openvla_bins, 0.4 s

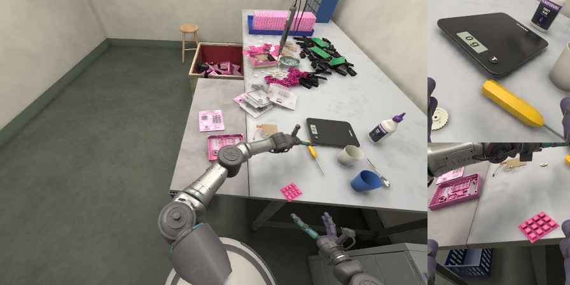R 265 204 454, -11 -49 87, 98 9 17, 83, tips 0 -50 96, 8 49 97, -8 49 97. L 392 -16 727, 84 -9 53, 50 52 -70, 83, tips 0 50 96, 8 -49 97, -8 -49 97. Camera 645, 0 -61 -79

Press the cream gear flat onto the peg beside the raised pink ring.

129 143 148 128 128 128 255 128 128 128 128 128 128 128 128 128 128 143 147 128 128 128 255 128 128 128 128 128 128 128 128 128
